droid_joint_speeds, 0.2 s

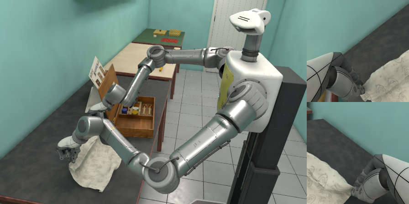R joints 80 32 -100 88 43 -59 99, 744 -37 139, 0 0 -100, 100 -6 0, 0, tips 17 40 135, 18 54 135, 7 49 68, -11 47 60. L joints 42 37 -40 88 31 -69 41, 764 243 138, 0 0 -100, -100 6 0, 0, tips 17 -40 135, 18 -55 135, 7 -48 68, -11 -46 60. Torso joints 808. Base. Camera 345 1015 868, 8 -88 -46, -99 -12 6

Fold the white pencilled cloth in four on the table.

[-0.04, 0.02, 0.00, 0.14, -0.09, -0.10, 0.11, 1.00, 0.000, 0.000, 0.000, 0.000, 0.000, 0.000, 0.000, 0.000, 0.000, 0.000, 0.000, 0.000, -0.09, 0.04, 0.01, 0.13, -0.03, -0.01, 0.02, 1.00, 0.000, 0.000, 0.000, 0.000, 0.000, 0.000, 0.000, 0.000, 0.000, 0.000, 0.000, 0.000, 0.000, 0.000, 0.000, 0.00]
